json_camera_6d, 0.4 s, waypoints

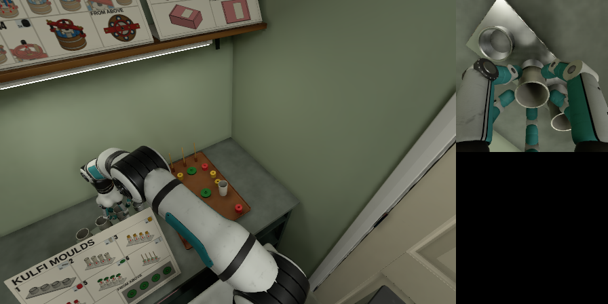R -470 248 947, 0 73 69, -77 44 -46, 52, tips 0 -34 146, 32 -11 147, 20 27 147, -20 28 147, -32 -11 146. Base. Camera 912, 0 -73 -69
{"arm": {"position": [-0.470, 0.248, 0.947], "rotation": [0.635, 0.531, -0.561, -0.773, 0.437, -0.461], "gripper": 0.052, "thumb": [0.000, -0.034, 0.146], "index": [0.032, -0.011, 0.147], "middle": [0.020, 0.027, 0.147], "ring": [-0.020, 0.028, 0.147], "little": [-0.032, -0.011, 0.146]}, "base": [0.000, 0.000, 0.000]}

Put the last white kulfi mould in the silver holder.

{"arm": {"position": [-0.470, 0.243, 0.942], "rotation": [0.635, 0.531, -0.561, -0.773, 0.437, -0.461], "gripper": 0.055, "thumb": [0.000, -0.035, 0.146], "index": [0.034, -0.012, 0.147], "middle": [0.021, 0.028, 0.147], "ring": [-0.021, 0.028, 0.147], "little": [-0.033, -0.012, 0.146]}, "base": [0.000, 0.000, 0.000]}
